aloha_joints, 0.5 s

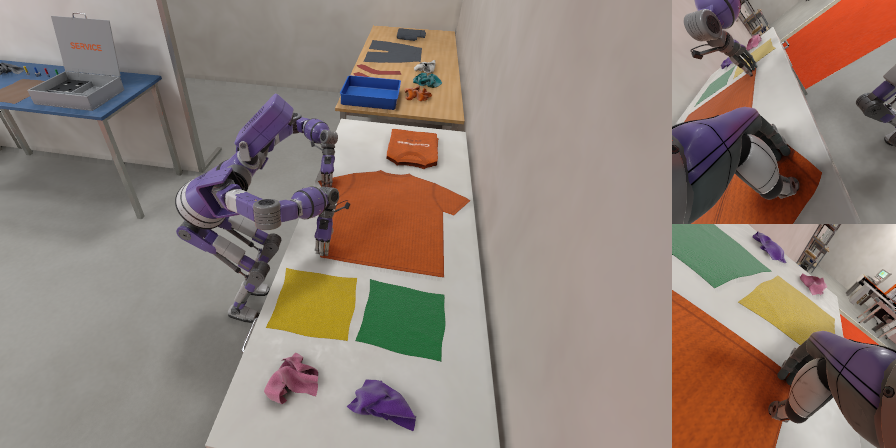R joints 150 41 -114 104 -96 109 -33, 532 -253 816, 0 0 -100, 1 -100 0, 32, tips 15 23 125, 21 70 126, 4 70 125, -12 71 122. L joints 115 78 -70 122 114 -67 -40, 428 211 816, 0 0 -100, -17 98 0, 32, tips 15 -23 125, 21 -70 126, 4 -70 125, -12 -71 122. Torso joints 221. Base. Camera 767 -1380 1956, -13 74 -66, 98 19 2
[2.004, 1.358, -1.226, 2.121, 1.988, -1.177, -0.700, 0.33, 0.015, -0.023, 0.125, 0.021, -0.070, 0.126, 0.004, -0.070, 0.125, -0.012, -0.071, 0.122, 2.610, 0.708, -1.982, 1.814, -1.677, 1.897, -0.572, 0.34, 0.015, 0.023, 0.125, 0.021, 0.070, 0.126, 0.004, 0.070, 0.125, -0.012, 0.071, 0.122, 0.221, 0.000, 0.000, 0.000]

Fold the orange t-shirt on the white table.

[2.001, 1.347, -1.228, 2.125, 1.976, -1.173, -0.686, 0.15, 0.015, -0.032, 0.124, 0.021, -0.059, 0.125, 0.004, -0.062, 0.125, -0.012, -0.062, 0.122, 2.601, 0.692, -1.977, 1.808, -1.669, 1.895, -0.561, 0.15, 0.015, 0.032, 0.124, 0.021, 0.059, 0.125, 0.004, 0.061, 0.125, -0.012, 0.061, 0.122, 0.220, 0.000, 0.000, 0.000]
